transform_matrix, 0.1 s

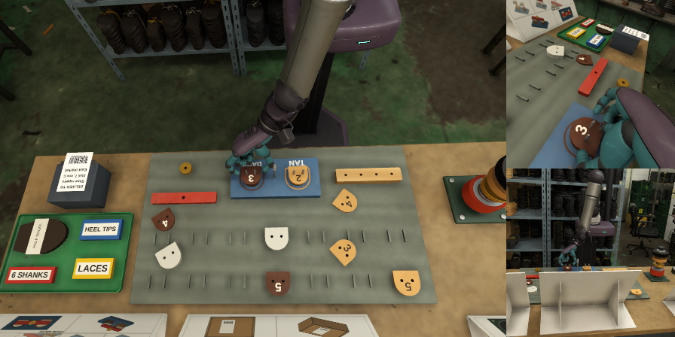R 447 -206 919, 40 5 -91, 10 -99 -1, 38, tips 15 10 114, 15 83 115, 6 43 73, -10 41 63, -22 39 58. Base. Camera 743 -155 1634, -39 -6 -92, 0 100 -7
matrix: 0.911 0.100 0.401 0.447 0.088 -0.995 0.049 -0.206 0.404 -0.009 -0.915 0.919; gripper: 0.038; thumb: 0.015 0.010 0.114; index: 0.015 0.083 0.115; middle: 0.006 0.043 0.073; ring: -0.010 0.041 0.063; little: -0.022 0.039 0.058
base: 0.000 0.000 0.000

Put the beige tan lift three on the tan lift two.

matrix: 0.910 0.135 0.392 0.450 0.123 -0.991 0.057 -0.203 0.397 -0.004 -0.918 0.963; thumb: 0.016 0.010 0.114; index: 0.015 0.084 0.115; middle: 0.006 0.044 0.074; ring: -0.010 0.041 0.065; little: -0.021 0.039 0.059
